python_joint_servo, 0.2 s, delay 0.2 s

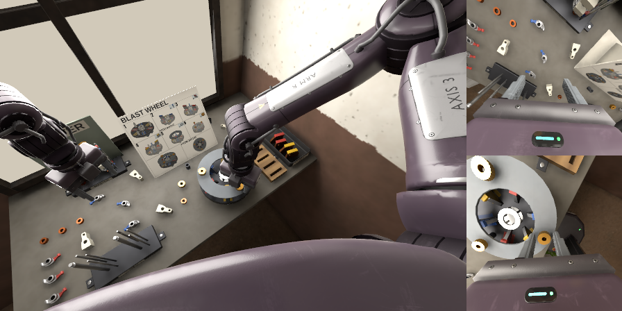R joints 111 20 -131 117 -52 4 -140, 382 -90 909, 0 0 -100, -64 -77 0, 36. L joints 121 60 -131 112 -72 9 12, 437 306 984, 0 0 -100, 81 -59 0, 78. Torso joints 778. Base. Camera 126 -13 1477, 55 -12 -83, -21 -98 0
right.servo_j([1.936, 0.357, -2.289, 2.034, -0.907, 0.067, -2.445])
right.gripper.move(0.036)
left.servo_j([2.113, 1.047, -2.280, 1.956, -1.259, 0.152, 0.210])
left.gripper.move(0.078)
torso.move(0.778)
base.move(0.000, 0.000, 0.000)

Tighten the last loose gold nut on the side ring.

right.servo_j([1.934, 0.355, -2.289, 2.032, -0.907, 0.068, -2.444])
right.gripper.move(0.000)
